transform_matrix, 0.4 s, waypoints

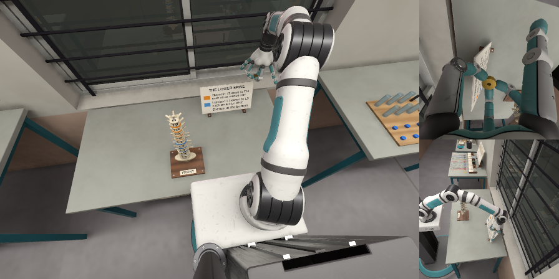R 667 -168 227, -11 11 -99, -71 69 15, 21, tips 0 -18 132, 100 -33 140, 11 15 132, -11 15 133, -94 -30 143. Base. Camera 8 175 861, 47 -8 -88, -16 -99 0
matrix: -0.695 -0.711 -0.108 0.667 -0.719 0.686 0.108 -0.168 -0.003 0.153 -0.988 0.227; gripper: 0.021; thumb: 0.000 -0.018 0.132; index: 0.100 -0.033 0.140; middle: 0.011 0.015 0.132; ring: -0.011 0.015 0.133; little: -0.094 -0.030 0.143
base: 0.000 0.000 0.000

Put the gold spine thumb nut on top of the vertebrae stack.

matrix: -0.448 -0.887 -0.110 0.588 -0.894 0.445 0.052 -0.069 0.003 0.122 -0.993 0.290; gripper: 0.006; thumb: 0.000 -0.015 0.130; index: 0.102 -0.033 0.139; middle: 0.010 0.014 0.131; ring: -0.010 0.013 0.130
